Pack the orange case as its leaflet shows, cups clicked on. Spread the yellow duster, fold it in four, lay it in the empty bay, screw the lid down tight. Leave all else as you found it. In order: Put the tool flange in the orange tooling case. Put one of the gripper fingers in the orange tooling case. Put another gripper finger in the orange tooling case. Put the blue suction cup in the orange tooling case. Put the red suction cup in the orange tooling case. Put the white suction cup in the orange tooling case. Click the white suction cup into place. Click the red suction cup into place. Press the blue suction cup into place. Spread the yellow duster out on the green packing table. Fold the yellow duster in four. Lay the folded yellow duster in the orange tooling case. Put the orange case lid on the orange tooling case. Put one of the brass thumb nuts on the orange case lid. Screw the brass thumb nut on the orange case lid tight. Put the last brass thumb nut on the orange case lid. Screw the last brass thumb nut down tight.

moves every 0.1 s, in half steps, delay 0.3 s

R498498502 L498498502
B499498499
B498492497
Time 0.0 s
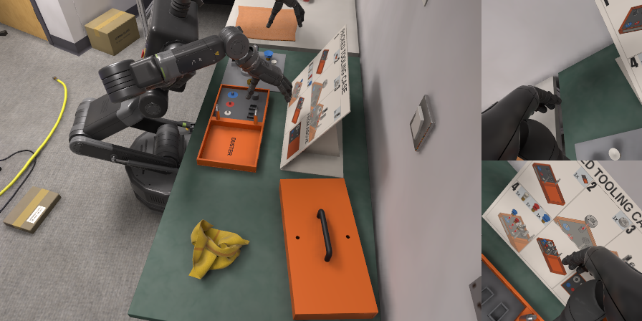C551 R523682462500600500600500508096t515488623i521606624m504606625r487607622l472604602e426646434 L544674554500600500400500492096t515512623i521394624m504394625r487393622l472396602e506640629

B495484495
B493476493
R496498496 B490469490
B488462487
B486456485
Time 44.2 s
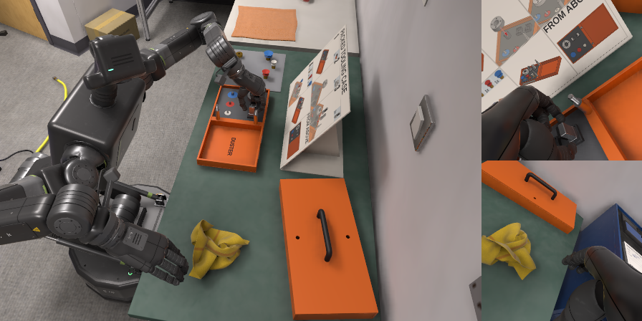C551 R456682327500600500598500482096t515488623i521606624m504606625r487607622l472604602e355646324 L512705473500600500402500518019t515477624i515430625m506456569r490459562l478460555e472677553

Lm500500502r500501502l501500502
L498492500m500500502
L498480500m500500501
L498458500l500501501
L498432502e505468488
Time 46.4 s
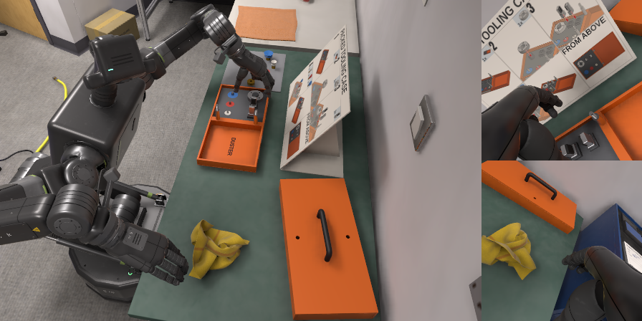C551 R456682327500600500598500482096t515488623i521606624m504606625r487607622l472604602e355646324 L512687473500600500402500518096t515511623i522397625m505402626r490459566l478461559e473669549

L502496522500502500500t500492501i500511501m500512500
L508494547500504500500t500489502i500512501m500512500
L515490578500508500500t500487501i500511500m500512500
L519490600500510500500i500511500m500512500
L520488612500512500500i500510500m500511500
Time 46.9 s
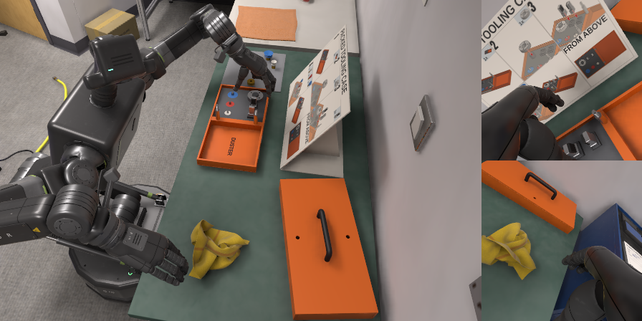C551 R456682327500600500598500482096t515488623i521606624m504606625r487607622l472604602e355646324 L513686477500600500402500520086t515506624i524405626m506406625r490459566l478461559e471670552

L522488614500512498500t500496499i500504500m500505500
L522488612500512498500t500491500i500504500m500503500
L522490610500510500500t500497500i500500499m500501500e445512535
L522488612500510500500t500498500i500503500m500504500
L522488612500512500500m500501500
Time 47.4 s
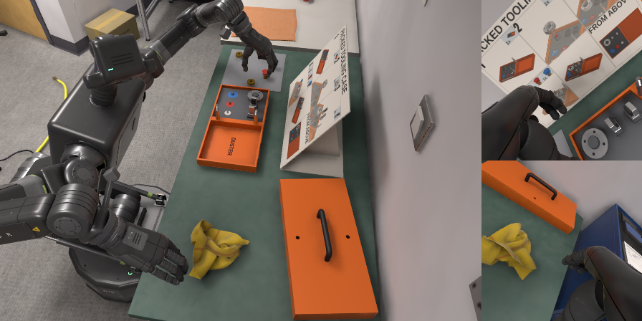C551 R456682327500600500598500482096t515488623i521606624m504606625r487607622l472604602e355646324 L518684500500600500404500528063t515495625i524417626m506418625r490459566l478461559e459676562

L520488610500512500500t500497499
L522490610500512500500
L521492608500510498500t500496500
L519500604502510498500
L516520594
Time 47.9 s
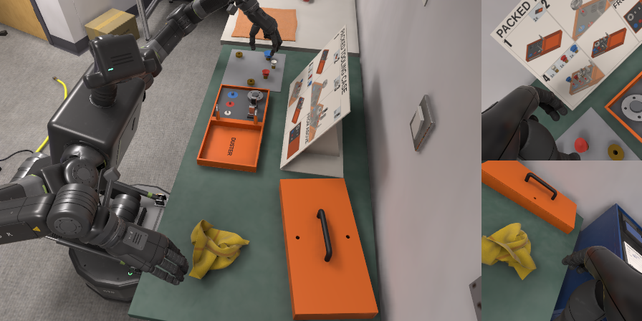C551 R456682327500600500598500482096t515488623i521606624m504606625r487607622l472604602e355646324 L525682531499600499408500538054t515489624i524420626m506420625r490459566l478461559e447679569

L515540582
L514554571
L512558565
L509550553500500500500
L507536539
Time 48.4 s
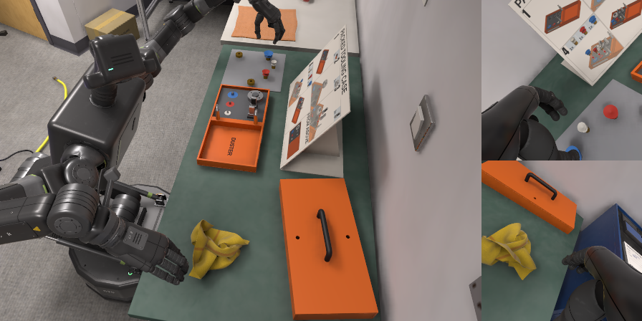C551 R456682327500600500598500482096t515488623i521606624m504606625r487607622l472604602e355646324 L529687552500600500410500543052t515487625i524420626m506420625r490459566l478461559e445681570

L502518520
hold
hold
hold
L498496500
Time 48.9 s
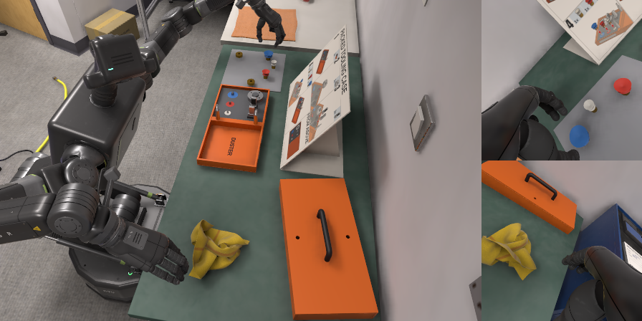C551 R456682328500600500598500482096t515488623i521606624m504606625r487607622l472604602e355646324 L531697562500600500410500543052t515487625i524420626m506420625r490459566l478461559e442683571

L498498500
L500506500
L500518498
L502532498
L502542498
L500544500
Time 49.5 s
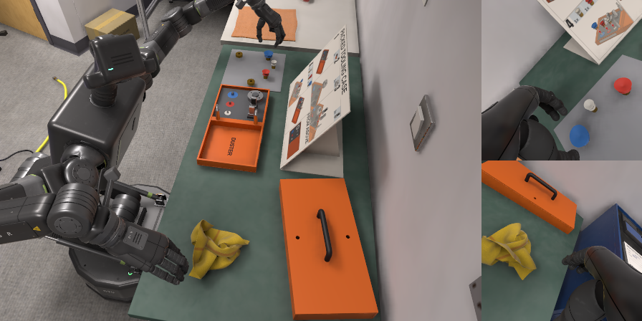C551 R456682327500600500598500482096t515488623i521606624m504606625r487607622l472604602e355646324 L532698562500600500410500543052t515487625i524420626m506420625r490459566l478461559e442683571

L498540500
L498530500
L498522498
L498510498
hold
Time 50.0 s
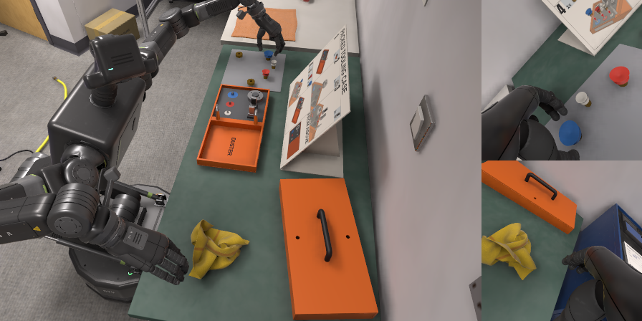C551 R456682328500600500598500482096t515488623i521606624m504606625r487607622l472604602e355646324 L532708562500600500410500543052t515487625i524420626m506420625r490459566l478461559e438684573

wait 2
L498498500
Lt500495500i500506500m500506500
Lt500489500i500512500m500512500
Lt500488500i500513500m500512500
Lt500489500m500511500
Lt500496500i500506500m500506500
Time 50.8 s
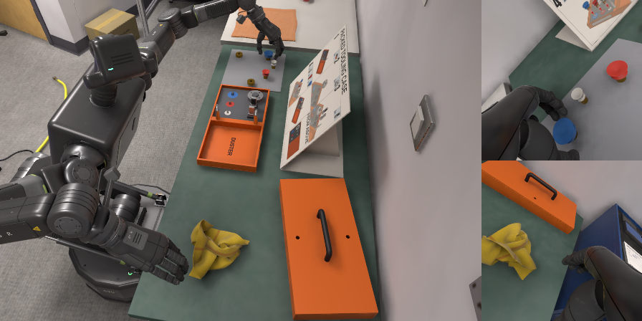C551 R456682327500600500598500482096t515488623i521606624m504606625r487607622l472604602e355646324 L532711562500600500410500543046t515484625i524423626m506423626r490459566l478461559e438684573

Lt500497499i500504499m500501499
Lt501490497i499506498m500503498r500500498l501499498
Lt502482495i499508497m500506497r500500497
Lm500507497l501499497
Lt502483495i499510497m500509497r500500497
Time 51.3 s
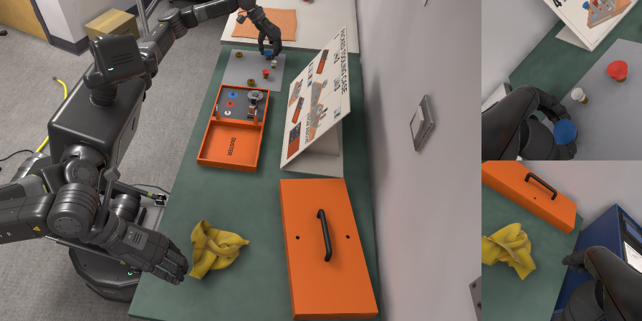C551 R456682327500600500598500482096t515488623i521606624m504606625r487607622l472604602e355646324 L532711562500600500410500543028t515477625i524434626m506433626r490459566l478461559e438684573

Lr500500497l500500498
Lr500500497l500500498
Lt501485496i498509498r500500497l500500498
hold
Lr500499497l500499498
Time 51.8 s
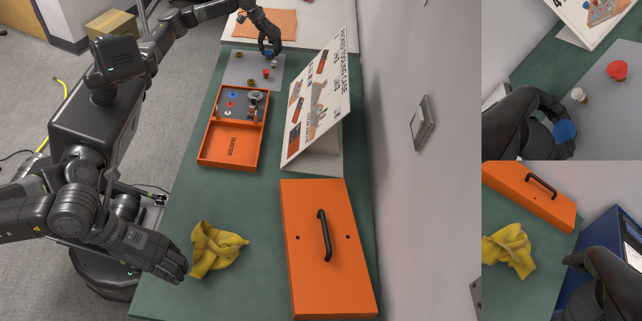C551 R456682327500600500598500482096t515488623i521606624m504606625r487607622l472604602e355646324 L532711562500600500410500543023t515473624i524435625m507435625r490459562l479460556e438684573

L498496498
hold
Lm499506498r499499499l500499498
hold
hold
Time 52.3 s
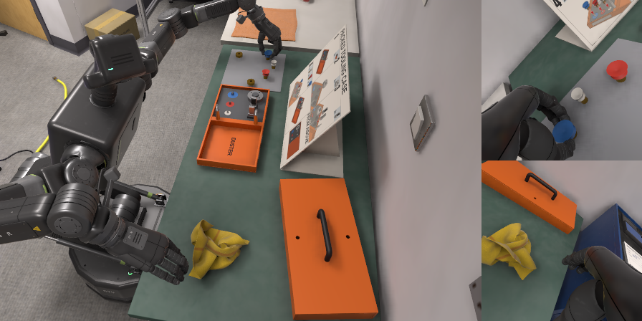C551 R456682328500600500598500482096t515488623i521606624m504606625r487607622l472604602e355646324 L532711562500600500410500543021t515472624i523436625m507436624r490459557l479459552e438684573

L498478498r500499499
L496456496
L489434485
L481424470
L465432443
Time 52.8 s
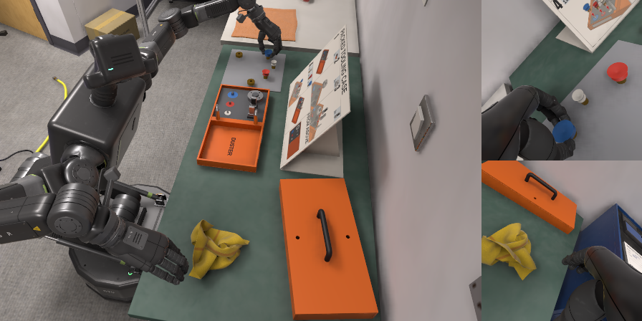C551 R456682328500600500598500482096t515488623i521606624m504606625r487607622l472604602e355646324 L532707562500600500410500543021t515472624i523436625m506436625r490457556l478458551e439684572

L449448421
L440470406
L436484400
L435496398
L435498396t500486496
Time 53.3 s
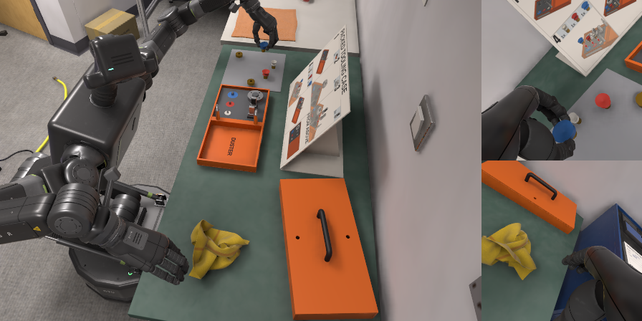C551 R456682327500600500598500482096t515488623i521606624m504606625r487607622l472604602e355646324 L523694547500600500410500543021t515472624i523436625m506436625r490457556l478458551e436683573

L435498396
L435498396
L435500398
L438502400
L447516413
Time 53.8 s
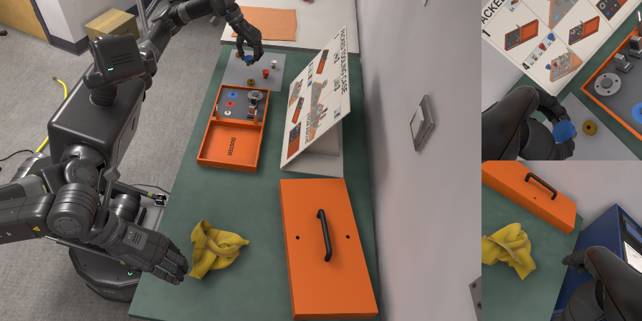C551 R456682327500600500598500482096t515488623i521606624m504606625r487607622l472604602e355646324 L509693524500600501409500542021t515472624i523436625m506436625r490457556l478458551e432683574

L456530430
L472540457
L488538481498502500500
L496526498
hold
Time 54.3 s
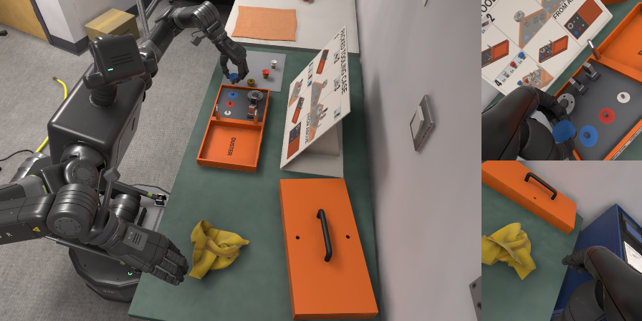C551 R456682327500600500598500482096t515488623i521606624m504606625r487607622l472604602e355646324 L495698502500600500410500543021t515472624i523436625m506436625r490457556l478458551e435683573

hold
hold
L500498500
hold
L502500500
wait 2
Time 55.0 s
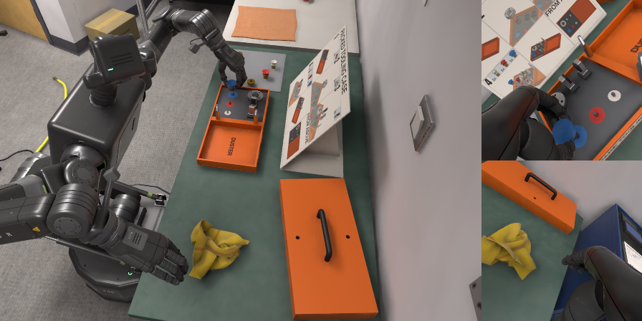C551 R456682327500600500598500482096t515488623i521606624m504606625r487607622l472604602e355646324 L495702502500600500410500543024t514474624i524435625m506435625r490457556l478458551e433683574

hold
L500500502
L500504502
L500506502
L500508500
L500510500
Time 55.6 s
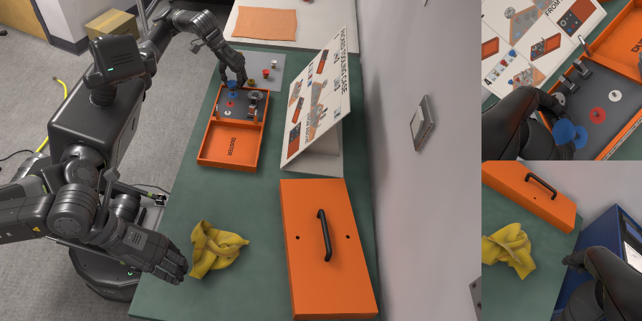C551 R456682327500600500598500482096t515488623i521606624m504606625r487607622l472604602e355646324 L496703502500600500410500543026t514475624i524434626m505435625r490457556l478458551e433683574

L498514500
L498516500
L498514500
L498510500
hold
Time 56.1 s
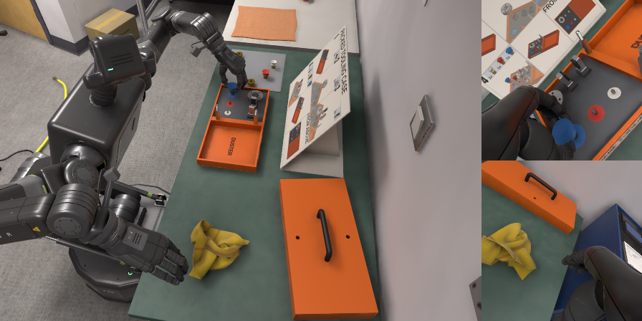C551 R456682327500600500598500482096t515488623i521606624m504606625r487607622l472604602e355646324 L496705502500600500410500543026t514475624i524434626m505435625r490457556l478458551e432683574

hold
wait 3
L498498502
hold
hold
Lt501487497i499508498m500506498
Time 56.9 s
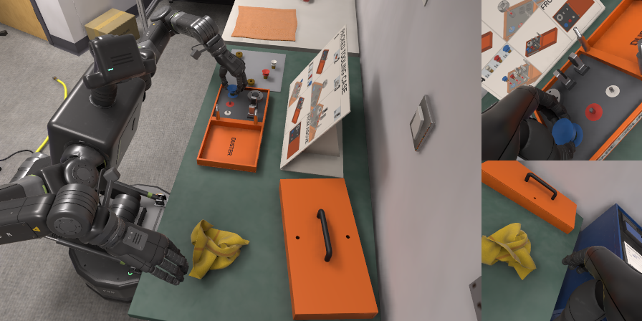C551 R456682327500600500598500482096t515488623i521606624m504606625r487607622l472604602e355646324 L496707502500600500410500543026t514475624i524434626m505434625r490457556l478458551e431683574

Lt500495499i500503499m500502499
Lt500501500i500499500m500499500
Lt500501500i500499500m500499500
Lt500502500i499498500m500499500
Lt500502500i499498500m500498500
Lt500506500i500493500m500493500r500501501l500501501
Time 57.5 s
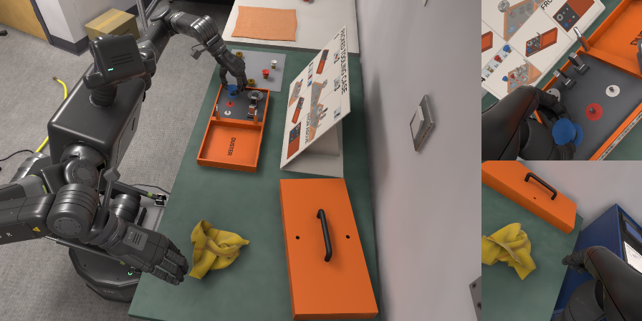C551 R456682327500600500598500482096t515488623i521606624m504606625r487607622l472604602e355646324 L496707502500600500410500543029t514477624i524432626m505433626r490457556l478458551e431683574

L498498500t501507500i500491500m500491500r500503503
Lt501505500i500493500r500502506l500501504
Lr500501504l501503505
Lm501499499r500500503l501501506
Lr500500502
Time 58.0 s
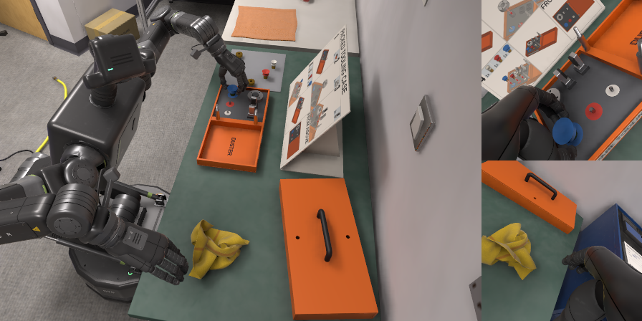C551 R456682327500600500598500482096t515488623i521606624m504606625r487607622l472604602e355646324 L496707502500600500410500543044t514483624i524424626m505425626r490460558l478459552e431683574

Lm501500500r500500502l500499503
Lr500500502l500500502
L498496500r500500502
Lr500500502
L498494500r500500502
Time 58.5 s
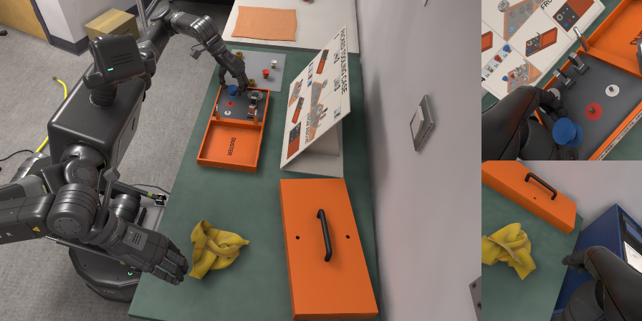C551 R456682327500600500598500482096t515488623i521606624m504606625r487607622l472604602e355646324 L496707502500600500410500543047t515484624i524422626m507423625r490460563l478460559e431683574

L500486500
L500474500
L500448502
L500424502i500501499
L509410509t500495500i500503500m500502500r500500499l501500499
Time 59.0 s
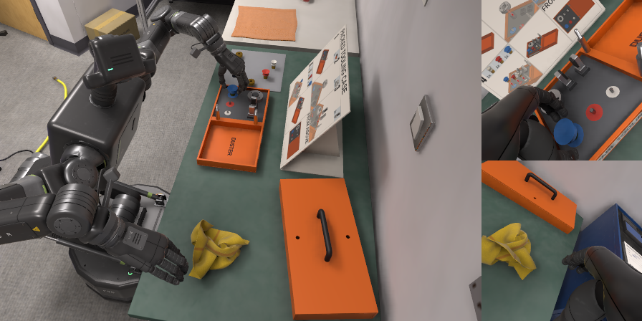C551 R456682327500600500598500482096t515488623i521606624m504606625r487607622l472604602e355646324 L496706502500600500410500543047t515484624i524422626m507423625r490460566l478461560e431683574

L522414520t500498500i500501500m500501500r500499500l501500500
L544432542t500496500i500502500m500502500
L563456562t500501500i500499500m500499500r500500501
L576472573m500499500
L574486573i500499500
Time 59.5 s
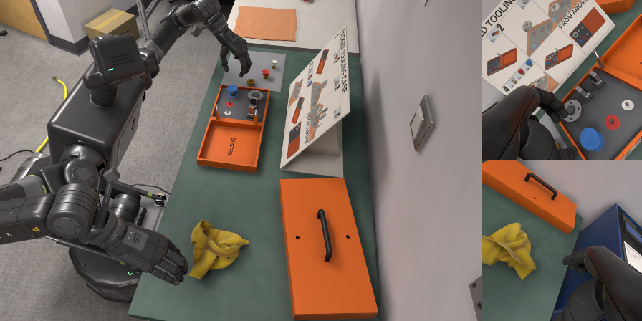C551 R456682327500600500598500482096t515488623i521606624m504606625r487607622l472604602e355646324 L500686506500600500410500543042t515481624i524424626m507424625r490459566l479461559e443682571

L566510566
L559536557
L554554553
L548558546
L539550538
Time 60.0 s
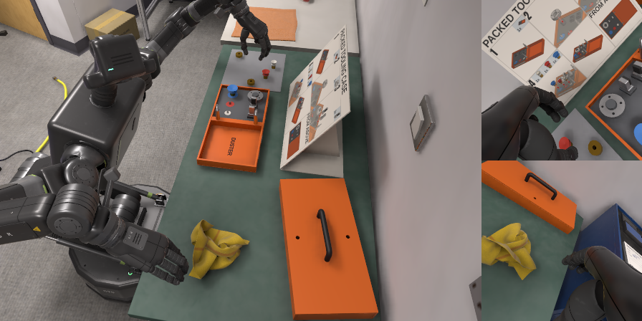C551 R456682327500600500598500482096t515488623i521606624m504606625r487607622l472604602e355646324 L518686523500600499410500543044t515482624i524424625m507423625r490460566l479461560e445683570

L528536529
L515518515
L503506506
L498498500
hold
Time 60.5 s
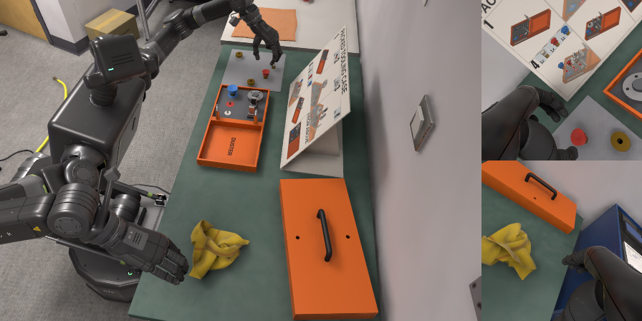C551 R456682327500600500598500482096t515488623i521606624m504606625r487607622l472604602e355646324 L527697531500600500410500543044t515482624i524424625m507423625r490460566l479461560e443685571

hold
hold
hold
L498496498
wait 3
L498508500
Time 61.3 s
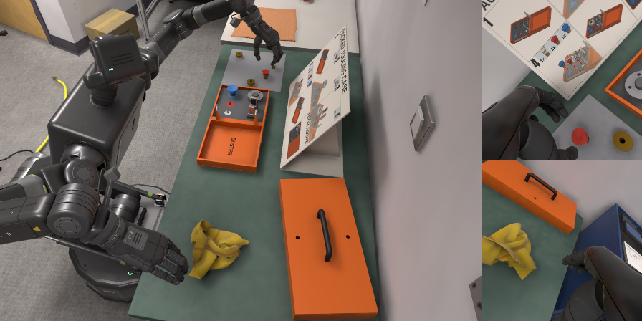C551 R456682327500600500598500482096t515488623i521606624m504606625r487607622l472604602e355646324 L527697531500600500410500543044t515482624i524424625m507423625r490460566l479461560e443685571

L500520500
L500534502
L500542502
L500544502
L500540500
L498530500
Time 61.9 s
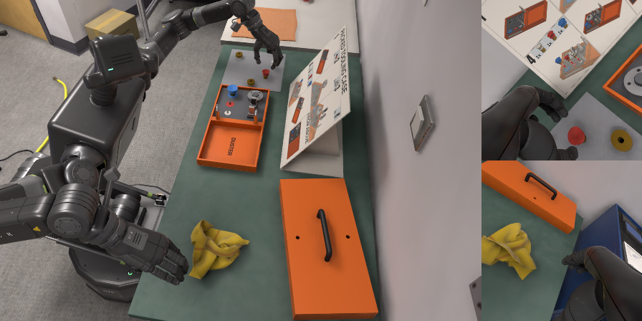C551 R456682327500600500598500482096t515488623i521606624m504606625r487607622l472604602e355646324 L527702531500600500410500543044t515482624i524424625m507423625r490460566l479461560e442685571

L498522500
L498512500
hold
hold
hold
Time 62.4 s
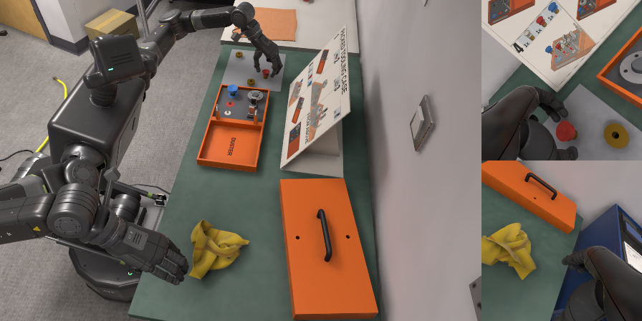C551 R456682327500600500598500482096t515488623i521606624m504606625r487607622l472604602e355646324 L528711531500600500410500543044t515482624i524424625m507423625r490460566l479461560e438685573

Lt500495500i500506500m500506500
Lt500489500i500511500m500511500
Lt500488500i500512500m500512500
Lt500489500i500512500m500512500
Lt500495500i500506500m500505500
Lt500498499i500502499m500501499
Lt501491497i499504498m499503498r500500498l500500498
